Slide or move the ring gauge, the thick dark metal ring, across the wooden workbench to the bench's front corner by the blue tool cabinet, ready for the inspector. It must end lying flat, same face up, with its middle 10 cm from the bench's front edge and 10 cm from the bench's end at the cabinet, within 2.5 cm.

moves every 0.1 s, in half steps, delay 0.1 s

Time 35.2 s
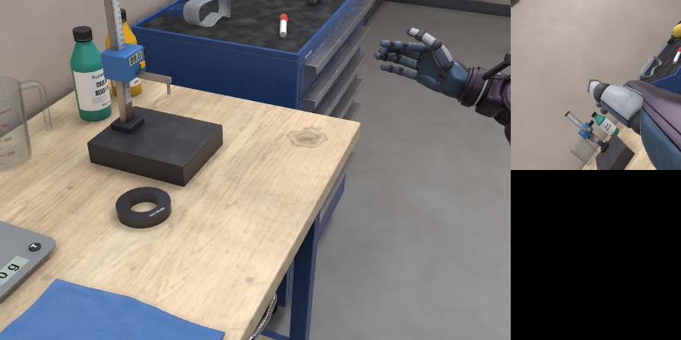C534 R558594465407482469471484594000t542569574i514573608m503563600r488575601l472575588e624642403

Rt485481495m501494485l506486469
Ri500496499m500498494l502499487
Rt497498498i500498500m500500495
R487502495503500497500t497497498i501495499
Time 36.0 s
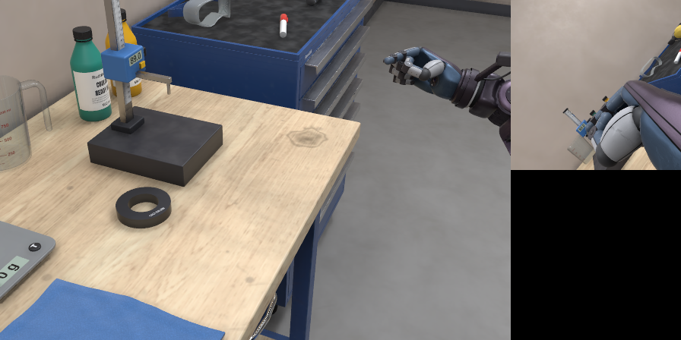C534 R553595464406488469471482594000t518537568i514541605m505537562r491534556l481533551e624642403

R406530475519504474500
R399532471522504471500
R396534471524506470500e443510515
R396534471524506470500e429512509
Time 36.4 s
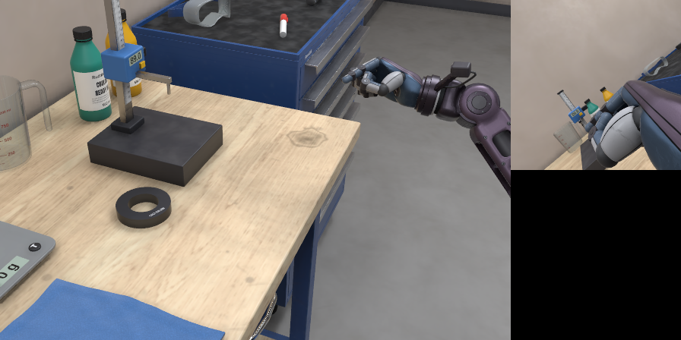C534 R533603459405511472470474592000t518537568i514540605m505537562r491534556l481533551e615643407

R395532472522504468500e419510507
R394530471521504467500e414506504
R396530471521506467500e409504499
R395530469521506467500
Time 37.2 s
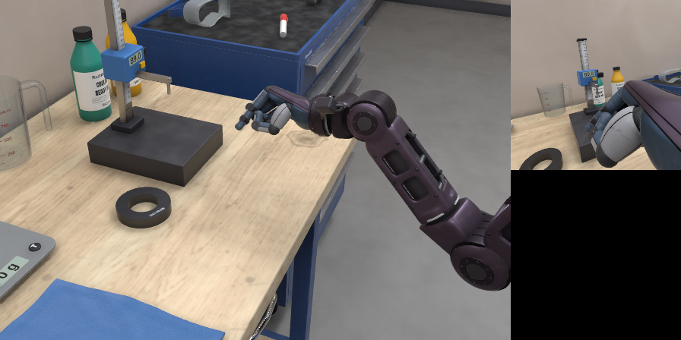C534 R493616448418555487462463585000t518537568i514540605m505537562r491534556l481533551e584643407

R403530470518506467500e430466524
R405534471520506465500e427462521
R410538474520506465500e426460517
R417544479517504468500e430458510
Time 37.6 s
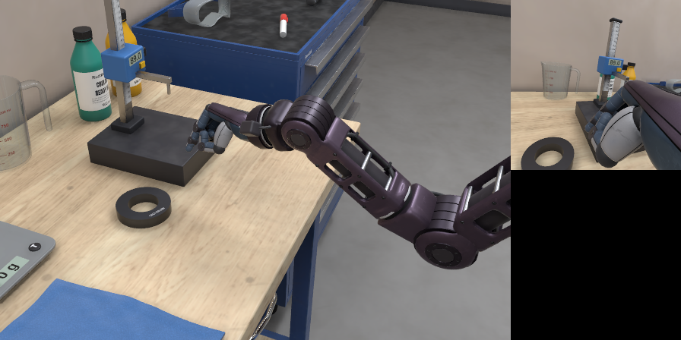C534 R472624443435576501456461581000t518537568i514540605m505537562r491534556l481533551e566635412

R429548482515504469500e439456513
R444550487512504472500e450458514
R461546493509504475500e461464514
R475538496508504482500e471472507
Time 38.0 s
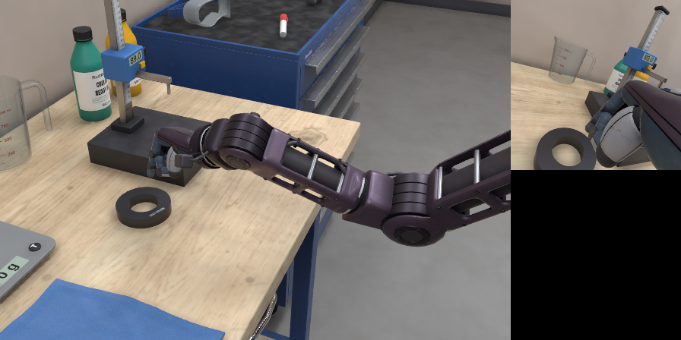C534 R459633440450586510451462579000t518537568i514540605m505537562r491534556l481533551e557629414

R487528498505502487500
R494516497502500493500
hold
R500500497501500499500
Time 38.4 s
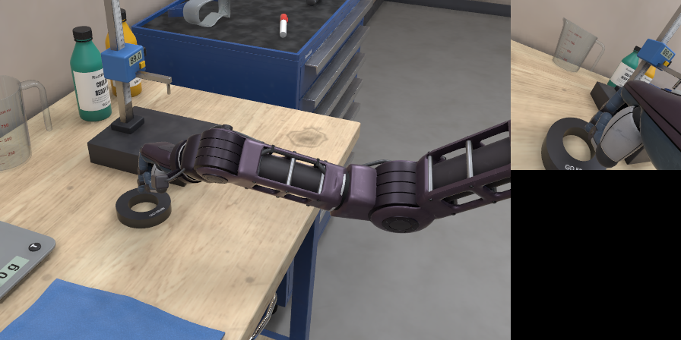C534 R456639440459590514448465578000t518537568i514540605m505537562r491534556l481533551e552625414

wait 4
R502498496
hold
hold
R501500499
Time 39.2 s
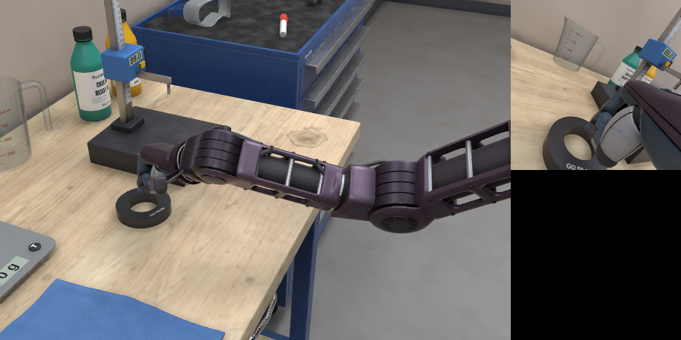C534 R456639440460590515448464578000t518537568i514540605m505537562r491534556l481533551e552625414

R503510500
R503524503500502500500
R501536501
R504540499
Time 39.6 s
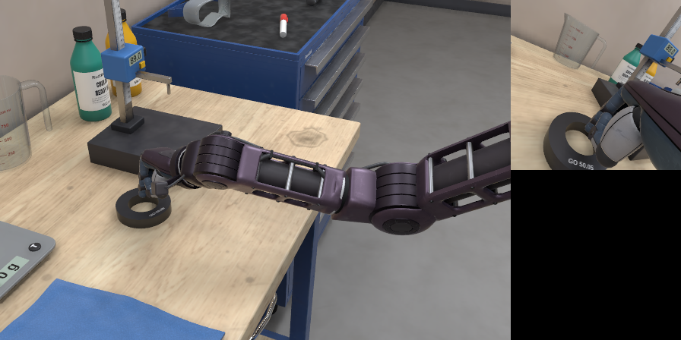C534 R456643441460590515449465578000t518537568i514540605m505537562r491534556l481533551e553625414

R513530496
R523516492
R529504493
R531500493499502501500
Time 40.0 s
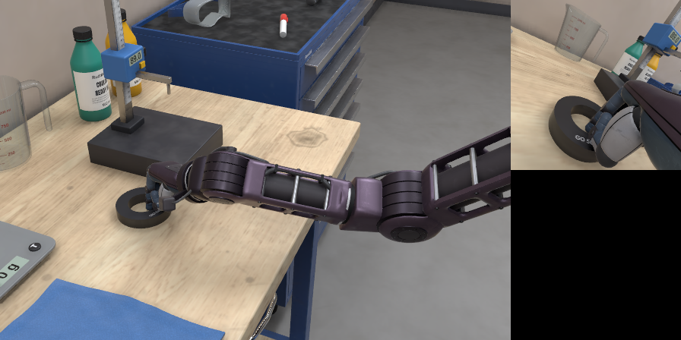C534 R459648440460590515449464578000t518537568i514540605m505537562r491534556l481533551e556628413

R533498494
R536500494500502500500
R547500495501502499500
R561498498501504499500
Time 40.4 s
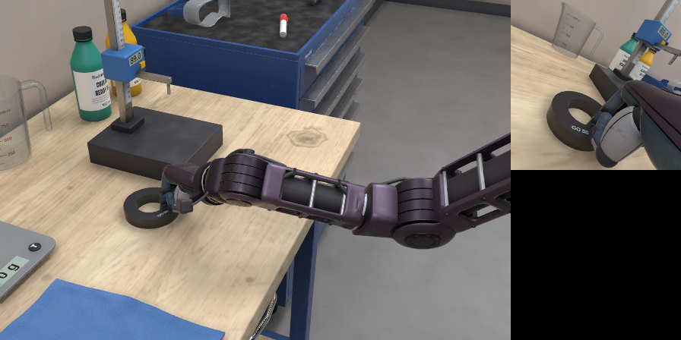C534 R466648439460590515450465579000t518537568i514542605m505537562r491534556l481533551e561631414

R573498506500508497500e557520518
R583500519500512497500
R579500538500514497500i500497499
R573500552500518497500
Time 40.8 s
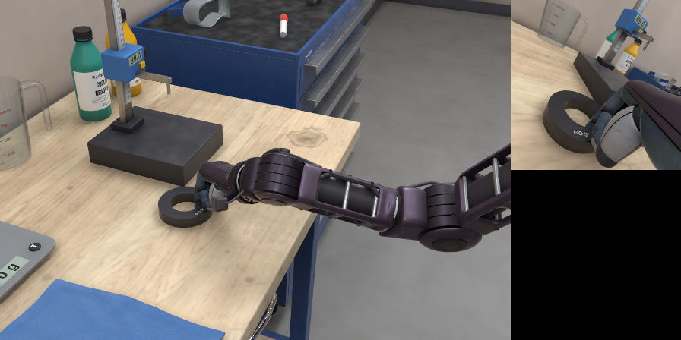C534 R481648442462591518454465582000t518537568i514541605m505537562r491534556l481533551e572636417

R566498565500520497500i500498499
R560498570500520497500
R558500574501520499500i500501501e537492528
R555500574501520499500
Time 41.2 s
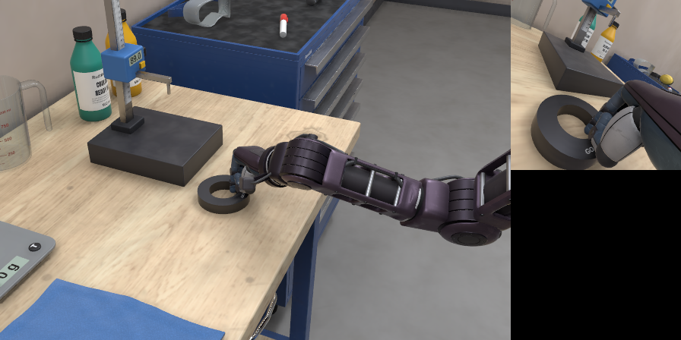C534 R494648456466591522465466587000t518537568i515536603m505537562r491534556l481533551e582636421

R555500574501520499500i499503501
R554500576500520500500i500501500
R552500577501520501500
R551498575503520500500e523486522
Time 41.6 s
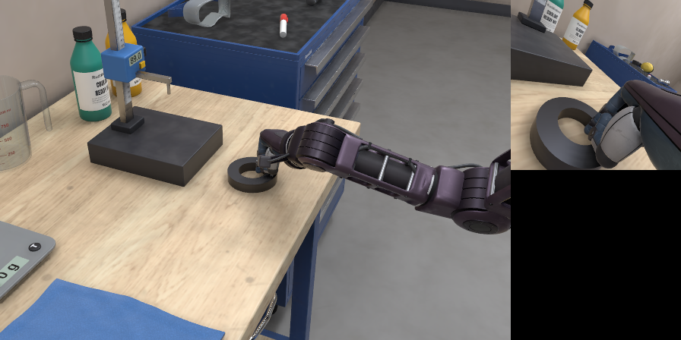C534 R505648471469591527477466591000t518537568i515536603m505537562r491534556l481533551e588635426

R551498575503520500500i499504501e522484523
R552500577503520500500e520484522
R549500577503518500500i499505502e516486520
R548500575503518500500i499505502e513484520
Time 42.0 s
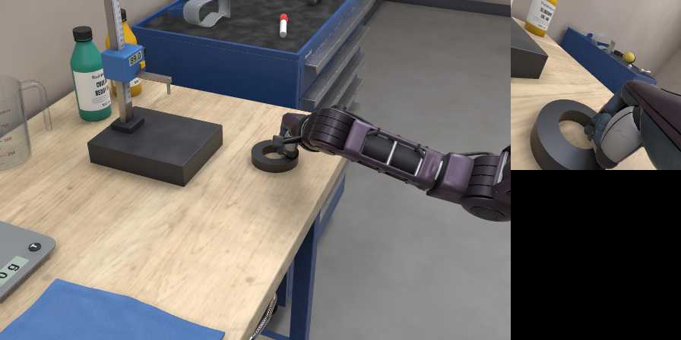C534 R517649489474591533492464593000t518536568i515537603m505537562r491534556l481533551e594631431

R547498571503516500500
R543498564501516501500i499507502
R535498552501512501500i498507502
R528498542501510499500
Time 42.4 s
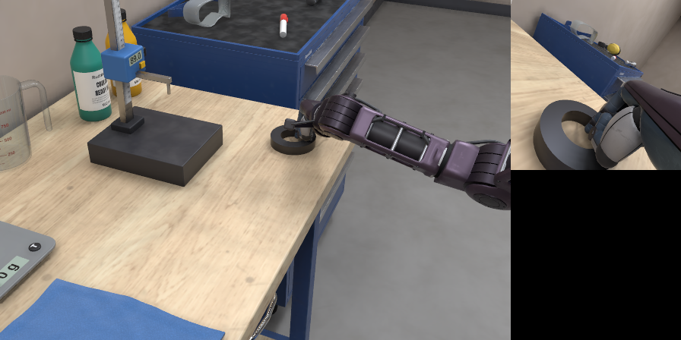C534 R525649503477590536502463593000t518537568i515539604m505537562r491534556l481533551e596628434

R520498530501506499500i499507502
R513498520500504500500
R508498509500502500500
hold
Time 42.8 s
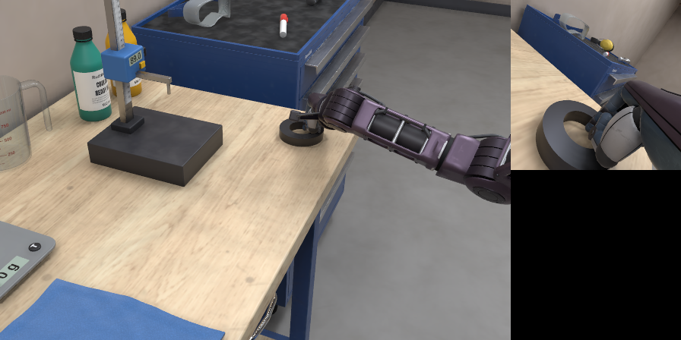C534 R528648507478590537504463593000t518537568i514541605m505537562r491534556l481533551e596627435

Ri499504501
hold
Ri499503501
R499492496
R495480491i499502501
R493464487
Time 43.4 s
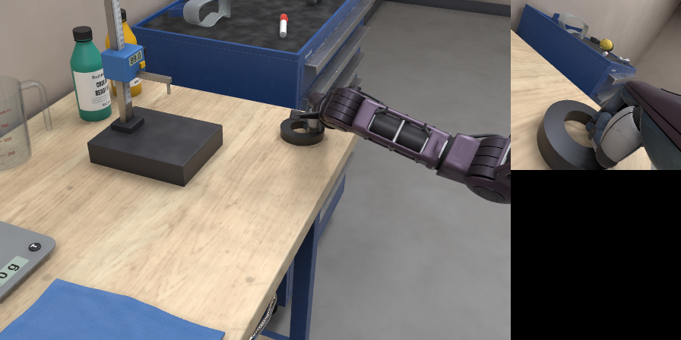C534 R528648507478590537504463593000t518537568i514543606m505537562r491534556l481533551e596627436

R496448484i500498499
R501432480i501497499
R505418476i501497499
R505414473501500501500i501496499e446532460
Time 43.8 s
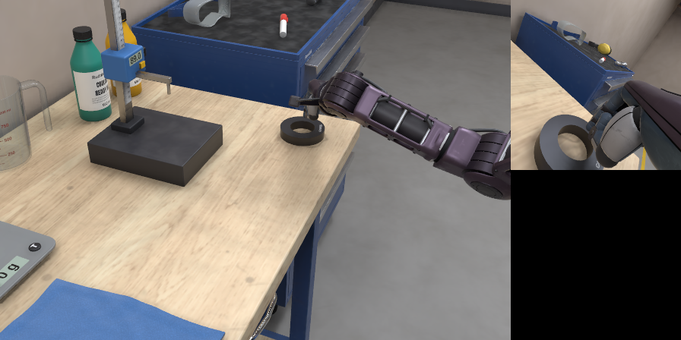C534 R528639505478590537504463593000t518537568i514542605m505537562r491534556l481533551e596626437

R511426471i500497499e386564407
R515448469i500499500e369554395
R515464475500502497500i500501500e400522424
R510480485e438504454
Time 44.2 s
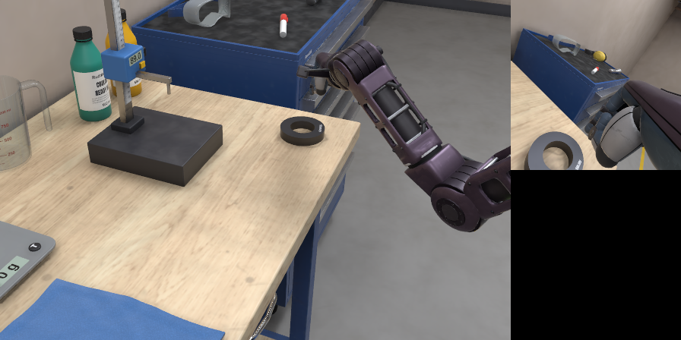C534 R530623499477590537504463593000t518537568i515539604m505537562r491534556l481533551e579634424

R507492493e468500478
hold
R500498497i499500500
hold
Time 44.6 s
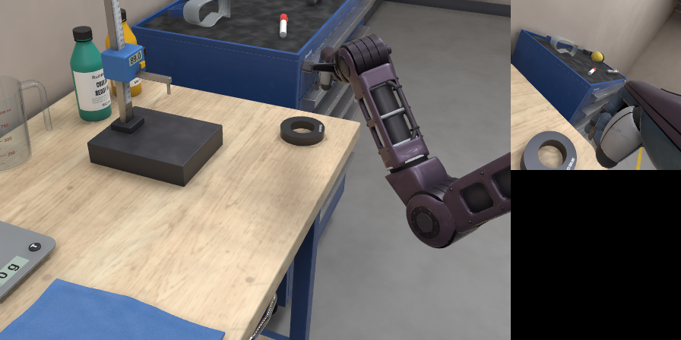C534 R531621498478590537505463593000t518537567i515538604m505537562r491534556l481533551e571634418

Ri500501500
Ri500502501
Rt500500501i500503501
Rt500501509i499513504m500500507r500499502
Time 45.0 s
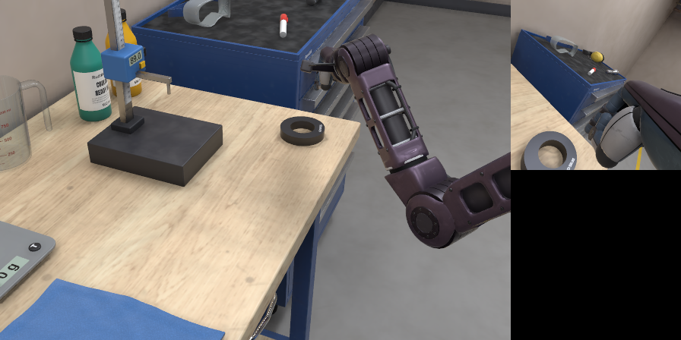C534 R531621498478590537505463593000t518537568i515539604m505537562r491534556l481533551e571634418

Rt498489528i499526504m499508525r500500517l501498508
Rt496467535i500539501m498531539r499518540l500505528
Rt496456525i503536498m499550533r498541543l497530539
Rt497464509i502523497m499544516r499551526l493555525
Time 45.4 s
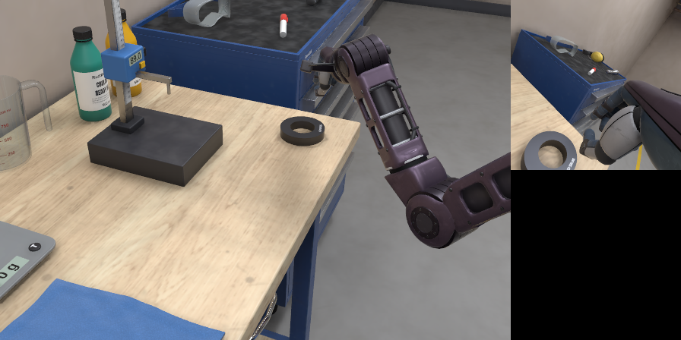C534 R531621498478590537505463593047t514509604i515573608m503564603r490549596l481538580e571634418

Rt499480499i503516496m500522502r499539506l497546507
Rt499492498m500509499r500520499l498525496
Rr500509499
Rl500504498
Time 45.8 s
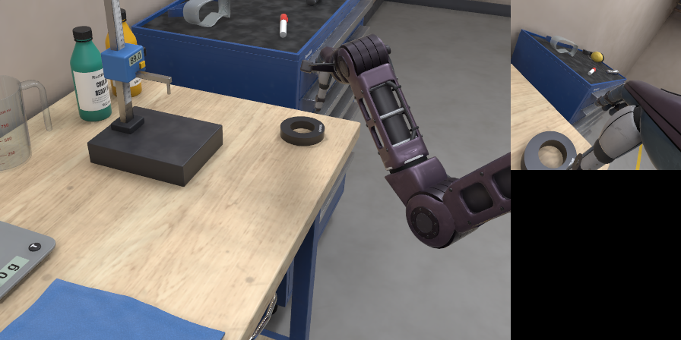C534 R531621498478590537505463593081t513490603i517585605m503588605r489588603l477585587e571634418

hold
hold
Ri500503499
hold
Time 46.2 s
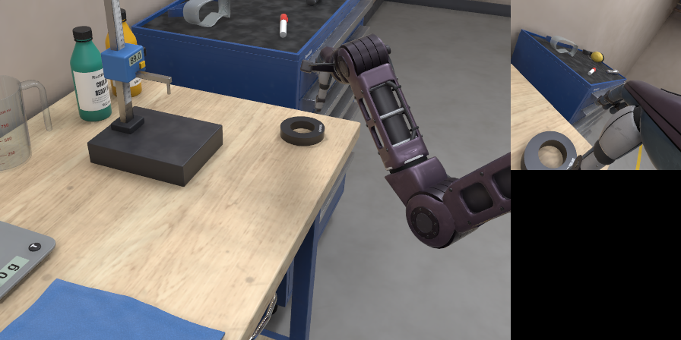C534 R531621498478590537505463593081t513489603i518586605m503590605r490590602l477586587e571634418

hold
hold
hold
hold
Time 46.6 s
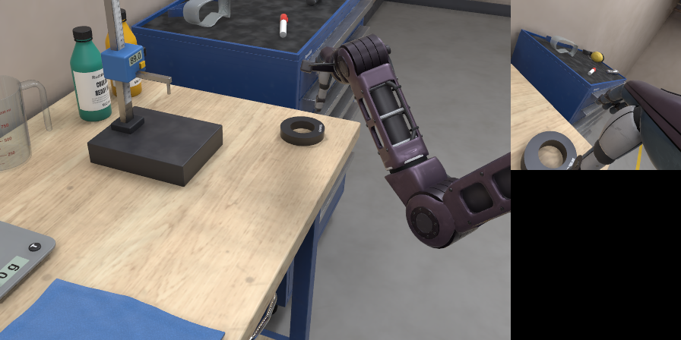C534 R531621498478590537505463593081t513489603i518588605m503590605r490590602l477586587e571634418

done
